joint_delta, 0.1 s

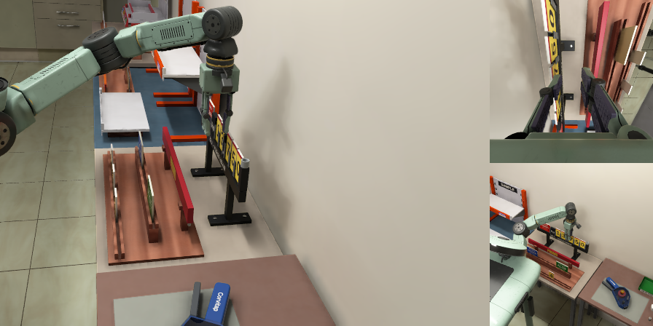R joints -32 110 72 82 72 109 41, 740 -120 1055, 1 0 -100, -99 14 -1, 34. Torso joints 618. Base. Camera 317 -1165 1530, 39 80 -45, 91 -39 9

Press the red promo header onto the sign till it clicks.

R398483496617480467489499 T501 B500500500
